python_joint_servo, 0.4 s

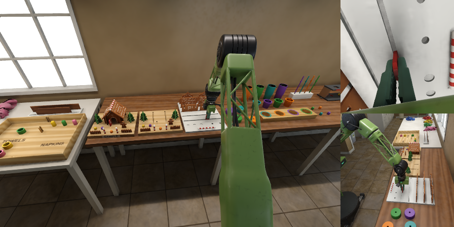R joints 13 52 90 0 38 77, 930 -201 12, 0 0 -100, -100 0 0, 7. Torso joints 615. Base. Camera 27 185 757, 80 -9 -60, -11 -99 0
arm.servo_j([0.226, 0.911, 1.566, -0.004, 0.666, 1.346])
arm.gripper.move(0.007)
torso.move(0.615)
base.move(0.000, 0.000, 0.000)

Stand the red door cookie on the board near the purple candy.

arm.servo_j([0.226, 0.903, 1.567, -0.004, 0.673, 1.346])
arm.gripper.move(0.000)
